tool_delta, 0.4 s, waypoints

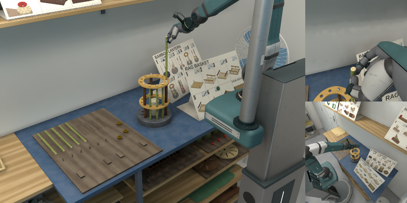R 60 489 1480, -61 79 -1, -1 1 100, 0, tips 18 36 106, 19 55 108, 7 45 63. Base. Camera 1764, -1 48 88, 100 2 0

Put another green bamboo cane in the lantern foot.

R494500509500500500500t501507497i501493496m500500500 B500500500
